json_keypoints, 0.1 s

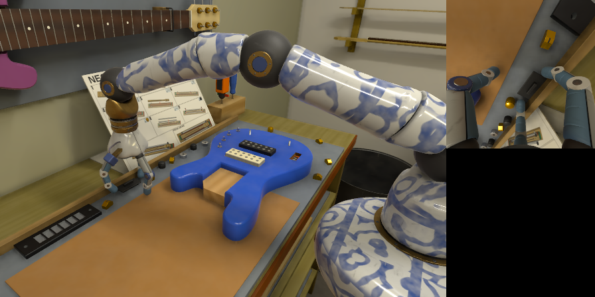R 667 155 34, -3 0 -100, 100 -4 -3, 80, tips 0 -48 146, 41 24 146, -42 24 146. Base. Camera 139 558 459, 49 -75 -45, -83 -56 3
{"arm": {"points": [671.1, 155.2, 154.3, 617.1, 157.2, 36.0, 717.0, 153.4, 32.7], "thumb": [0.0, -48.1, 146.4], "index": [41.3, 24.2, 146.4], "middle": [-41.6, 24.3, 146.4]}, "base": [0.0, 0.0, 0.000]}

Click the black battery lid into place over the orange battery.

{"arm": {"points": [671.3, 155.4, 151.1, 617.0, 157.4, 32.8, 717.6, 153.5, 29.5], "thumb": [0.0, -48.5, 146.2], "index": [41.5, 24.4, 146.5], "middle": [-41.8, 24.5, 146.4]}}
